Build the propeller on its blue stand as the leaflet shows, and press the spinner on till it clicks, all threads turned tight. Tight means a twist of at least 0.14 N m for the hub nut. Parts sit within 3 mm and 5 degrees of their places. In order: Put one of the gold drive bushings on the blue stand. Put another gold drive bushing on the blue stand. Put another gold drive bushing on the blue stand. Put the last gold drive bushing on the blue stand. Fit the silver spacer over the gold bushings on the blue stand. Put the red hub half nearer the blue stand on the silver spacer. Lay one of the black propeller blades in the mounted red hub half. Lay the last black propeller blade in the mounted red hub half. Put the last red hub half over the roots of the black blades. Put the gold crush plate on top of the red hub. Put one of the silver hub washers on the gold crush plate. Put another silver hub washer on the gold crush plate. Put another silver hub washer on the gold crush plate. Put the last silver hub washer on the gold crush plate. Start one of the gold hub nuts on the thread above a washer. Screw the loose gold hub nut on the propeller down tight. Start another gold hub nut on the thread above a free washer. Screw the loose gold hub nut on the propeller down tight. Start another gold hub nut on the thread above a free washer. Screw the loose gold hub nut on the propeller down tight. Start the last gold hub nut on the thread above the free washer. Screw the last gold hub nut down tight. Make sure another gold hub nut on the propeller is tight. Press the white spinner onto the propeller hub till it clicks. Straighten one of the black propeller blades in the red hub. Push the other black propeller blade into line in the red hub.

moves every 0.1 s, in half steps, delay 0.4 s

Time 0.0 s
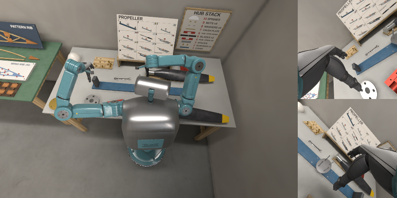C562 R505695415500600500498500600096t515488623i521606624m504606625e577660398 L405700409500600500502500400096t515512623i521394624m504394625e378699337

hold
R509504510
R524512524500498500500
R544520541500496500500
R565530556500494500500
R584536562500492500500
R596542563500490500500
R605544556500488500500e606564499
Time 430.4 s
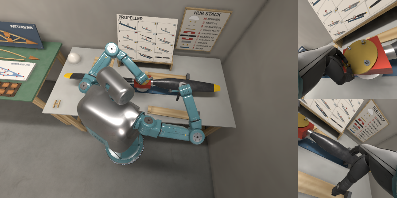C562 R565726387500600500533500594096t515478618i521615618m504617620e577712303 L487757431500600499542500409008t517470607i518437608m506457574e443677442

L501500502500502500500t500495500
L501500502500504500500i500505500
L501500502500504500500t500501499i500501499
L501500502500506500500t501498497i501504497m500500498
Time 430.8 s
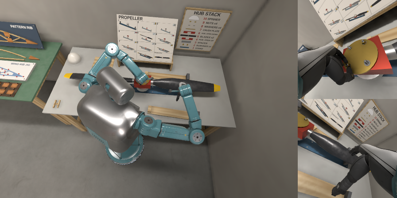C562 R565726387500600500533500594096t515478618i521615618m504617620e577712303 L487757431500600499543500410007t517469607i518437608m506457574e443677442

L500502500500508500500t501494496i501507496m500500497
L500500500500514500500t501492496i501508496m500500497
L500500500500522500500t501491497m500500497
L502500501500542500500i502508497m500500497
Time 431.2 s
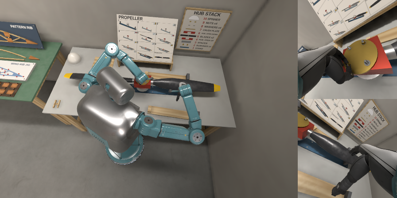C562 R565726387500600500533500594096t515478618i521615618m504617620e577712303 L488757432500600500541500409002t517466607i518441608m506457574e443677442

L502500501500564500500m500500497e464482513
L501500504500586500500m500500497
L503500503500602500500i501508496m500500497
L503500503500610500500e407496537
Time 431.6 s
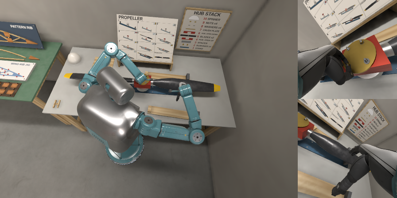C562 R565726387500600500533500594096t515478618i521615618m504617620e577712303 L487757432500600500531500405001t518465605i518443607m506457570e442677443

L502502501500612500500m500500497
L504502501498612501500e397506527
L504502501498610501500
L504502499500594500500m500499499e439498506
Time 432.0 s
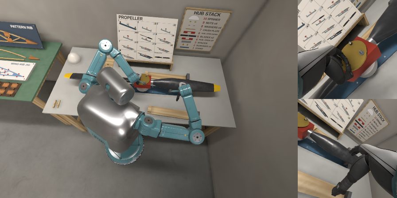C562 R565726387500600500533500594096t515478618i521615618m504617620e577712303 L488757432499600500471500404001t517465606i520443608m506457566e430674448

L502502499500574500500
L501502498498564501500e498460480
L501502498498560501500
L504502499500550500500e514482490
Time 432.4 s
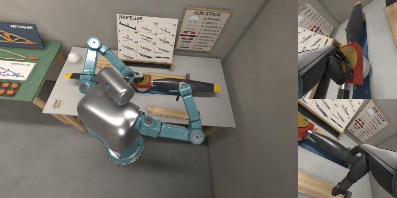C562 R565726387500600500533500594096t515478618i521615618m504617620e577712303 L488757432499600501410499457001t517466606i520443607m506457564e409675453

L504500499499542498500
L504500499500540500500
L502502499500540500500t502491495m500499500
L501502498498540501500
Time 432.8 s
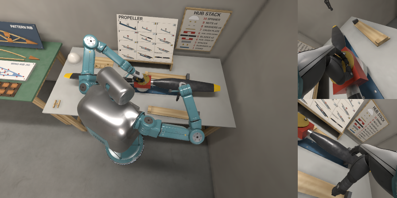C562 R565726387500600500533500594096t515478618i521615618m504617620e577712303 L488757432499600501400499507001t517466606i520443607m506456563e407667449

L501502498499556502500
L501502498501578502500
L501502496500594500500
L501502496499606502500e576552502
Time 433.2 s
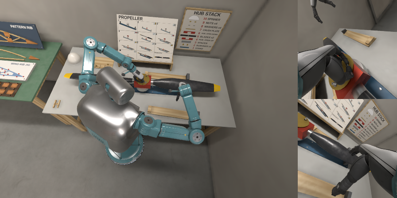C562 R565726387500600500533500594096t515478618i521615618m504617620e577712303 L489757432501600501407500536001t518466606i520443607m506455563e403678455

L501502496499612502500
L499502496501614502500e601520482
L499502496501614502500
L497502497501614502500e596506467
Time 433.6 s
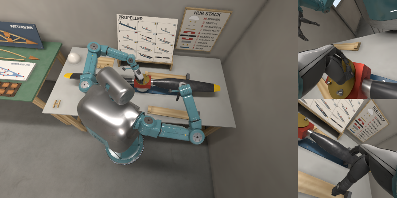C562 R565726387500600500533500594096t515478618i521615618m504617620e577712303 L489757432501600501438500578002t519466606i520443607m506455563e407694459

L497502497501614502500
L497502497502614501500e576494460
L496500499502614501500
L496500499502614501500e549486468
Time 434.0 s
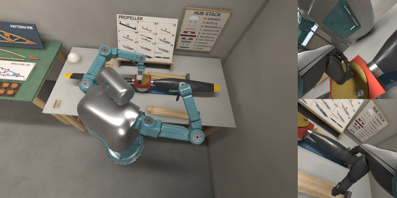C562 R565726387500600500533500594096t515478618i521615618m504617620e577712303 L489757431501600500516500599002t519465606i520443607m506455563e427699456

L498500501501604502500e534470473
L499500502501582502500
L499500502500556500500e509478489
L501500502500526500500
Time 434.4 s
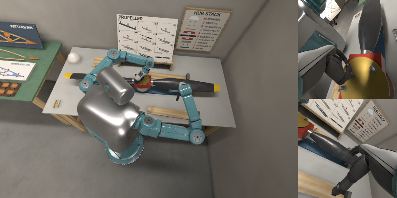C562 R565726387500600500533500594096t515478618i521615618m504617620e577712303 L488757431501600499584499554002t519465606i520443607m506455563e443698448

hold
hold
hold
Lt500495498i500505498
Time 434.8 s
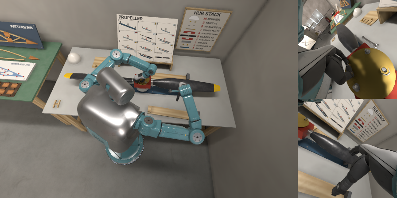C562 R565726387500600500533500594096t515478618i521615618m504617620e577712303 L488757431500600499600500499002t519465606i520443607m506455563e448693444

L501500502500496500500t500499500i500501500
L501502502500492500500t500501500i500499500
L500502500500490500500t500502500i500498500
L500502500499484498500t500503501i500498500
L500500500500474500500t500503501i500497500
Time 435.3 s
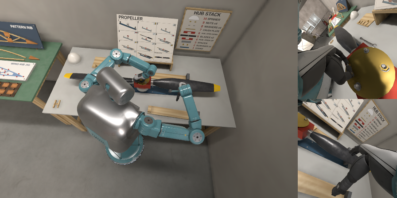C562 R565726387500600500533500594096t515478618i521615618m504617620e577712303 L488757431500600499600500492002t519466606i519443608m506455563e448693444

L500500500500456500500t500503500i500497500
L502500499500434500500t500500499i500497500m500501502
L502500501500408500500t499500499i499498500m500501505e477512520
L502500501500390500500t499499500m500502507
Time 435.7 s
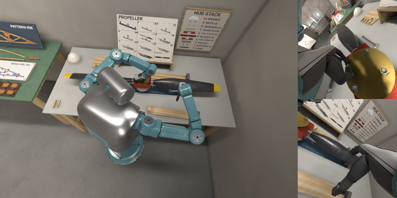C562 R565726387500600500533500594096t515478618i521615618m504617620e577712303 L488757431500600499600500502006t519468607i519441608m506455563e448693444

L502500501499384498500m500501507e440504537
L502500501499382498500m500500506
L502500501500382500500e413492537
L501500502498382499500
